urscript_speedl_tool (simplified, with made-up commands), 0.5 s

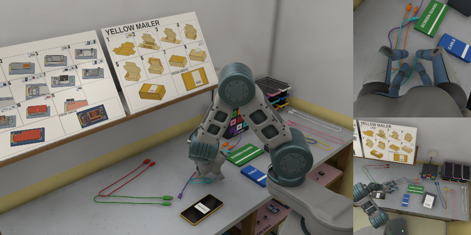R 133 796 1090, 25 72 65, 48 49 -73, 33, tips 0 -26 157, 25 0 157, 0 26 158, -26 0 157. Base. Camera 854, -1 47 88, 100 1 0

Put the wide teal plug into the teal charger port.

speedl(in_tool([0.029, -0.009, -0.038, 0.00, 0.00, 0.00]), a=5)
rq_move(203)
set_thumb([0.000, 0.000, 0.000])
set_index([0.000, 0.000, 0.000])
set_middle([0.000, 0.000, 0.000])
set_ring([0.000, 0.000, 0.000])
set_base([0.000, 0.000, 0.000])
